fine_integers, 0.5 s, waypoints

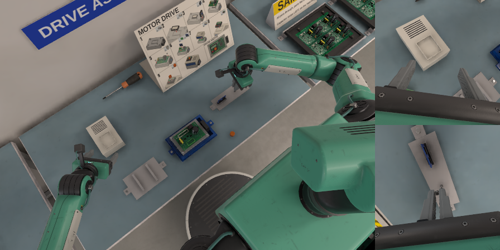R 464 -265 77, 0 0 -100, 98 -20 0, 7. L 533 323 133, 44 -46 -77, -71 -70 1, 79. Base. Camera 174 228 1064, 27 -22 -94, -62 -79 1
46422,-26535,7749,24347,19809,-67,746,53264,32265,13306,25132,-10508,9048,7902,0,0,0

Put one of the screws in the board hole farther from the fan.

43111,-11909,14082,24565,19548,-151,478,53285,32308,13308,25130,-10506,9050,7902,-4,14,-2
